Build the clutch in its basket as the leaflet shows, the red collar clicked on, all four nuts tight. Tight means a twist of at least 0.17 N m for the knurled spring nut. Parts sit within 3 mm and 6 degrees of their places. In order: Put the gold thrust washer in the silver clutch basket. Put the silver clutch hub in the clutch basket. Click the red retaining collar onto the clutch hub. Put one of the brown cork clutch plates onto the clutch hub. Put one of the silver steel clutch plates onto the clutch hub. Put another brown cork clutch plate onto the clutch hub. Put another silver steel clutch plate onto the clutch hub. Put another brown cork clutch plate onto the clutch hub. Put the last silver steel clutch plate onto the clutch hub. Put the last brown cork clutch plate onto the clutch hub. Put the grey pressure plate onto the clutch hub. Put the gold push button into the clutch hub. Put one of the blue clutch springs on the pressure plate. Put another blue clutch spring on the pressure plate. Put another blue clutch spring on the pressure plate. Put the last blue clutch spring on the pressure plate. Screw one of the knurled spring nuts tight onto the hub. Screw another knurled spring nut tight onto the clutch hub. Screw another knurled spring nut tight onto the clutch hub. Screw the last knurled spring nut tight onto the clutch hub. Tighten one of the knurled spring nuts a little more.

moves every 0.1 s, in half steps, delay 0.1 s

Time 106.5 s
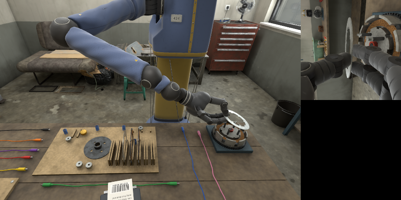C535 R581608379590543498457591501000t500491674i515509677m485508677e410536430

R504506501499500504500e507490494
R507514502498500509500
R509522502499502511500
R507532504500502508500
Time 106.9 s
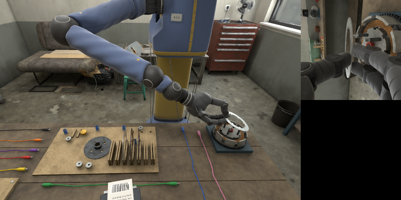C535 R581610379589546498454589500000t500491674i515509677m485508677e411534429

R504532501
R502528501
R502520501
R503514503
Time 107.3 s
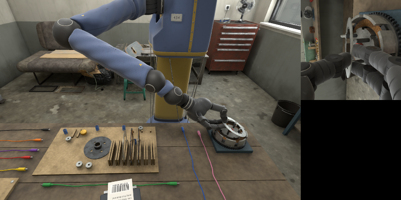C535 R582618379587548497452587501000t500491674i515509677m485508677e414537428

R503512503
R502512501
R502506501
hold
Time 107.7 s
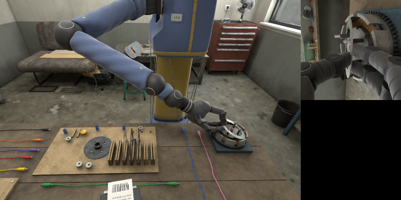C535 R582621379587548497452587501000t500491674i515509677m485508677e414539428

hold
R502494501t500516493i500483492m500483492
R501492502t500505498i500494498m500494498
R496494501t500499500i500501500m500501500
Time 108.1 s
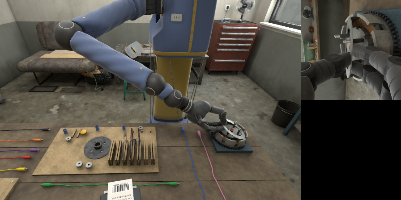C535 R582620379587548497452587501000t500490675i515509677m485508677e414539428

R490498503t500498500i500502500m500502500
R488500503t500498499i500502499m500502499
R486502504
R488502501
